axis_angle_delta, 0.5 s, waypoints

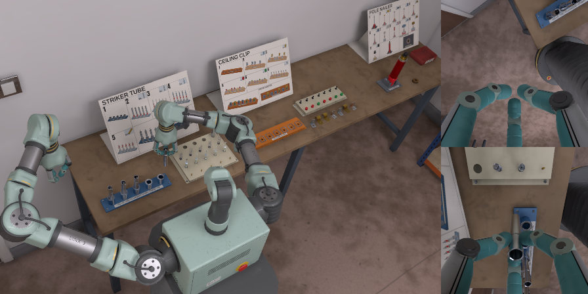R 550 -112 171, 0 0 -100, -87 50 0, 12, tips 0 -12 146, 13 8 146, -13 7 147. L 472 332 388, 0 0 -100, 0 -100 0, 9, tips 0 13 147, 11 -6 146, -11 -6 147. Base. Camera -476 455 1687, 48 -40 -78, -52 -85 11

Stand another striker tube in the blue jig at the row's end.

right position: -3.0 9.0 -1.8; rotation: 0.85 0.52 0.10 0.3; gripper: 0.0; thumb: 0.0 1.2 -0.6; index: -1.6 -0.9 -0.9; middle: 1.6 -0.9 -0.9
left position: 0.0 0.1 0.0; rotation: -0.90 -0.44 0.06 0.1; gripper: 1.0; thumb: 0.0 0.0 0.0; index: 0.0 0.0 0.0; middle: 0.0 0.0 0.0
base: 0.0 0.0 0.0
